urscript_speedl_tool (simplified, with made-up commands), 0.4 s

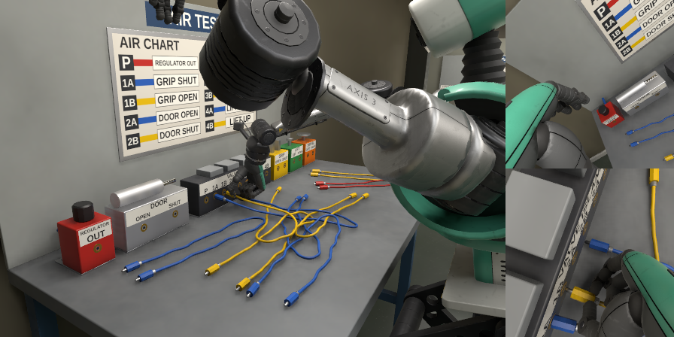R -62 366 1010, -66 72 -21, 45 60 66, 0, tips 18 39 105, 18 61 108, 6 45 63, -10 43 56, -22 42 51. L -87 -83 645, 0 100 0, 83 0 -56, 96, tips 15 12 123, 21 -106 124, 4 -106 125, -13 -107 122, -28 -104 102. Base. Camera 404, 0 27 96, 100 0 0

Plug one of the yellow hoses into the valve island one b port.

right: speedl(in_tool([0.012, -0.002, 0.002, 0.00, 0.00, 0.00]), a=5)
right: rq_move(255)
right: set_thumb([0.000, 0.000, 0.000])
right: set_index([0.000, 0.000, 0.000])
right: set_middle([0.000, 0.000, 0.000])
right: set_ring([0.000, 0.000, 0.000])
right: set_little([0.000, 0.000, 0.000])
left: speedl(in_tool([0.000, 0.000, 0.000, 0.00, 0.00, 0.00]), a=5)
left: rq_move(0)
left: set_thumb([0.000, 0.000, 0.000])
left: set_index([0.000, 0.000, 0.000])
left: set_middle([0.000, 0.000, 0.000])
left: set_ring([0.000, 0.000, 0.000])
left: set_little([0.000, 0.000, 0.000])
set_base([0.000, 0.000, 0.000])
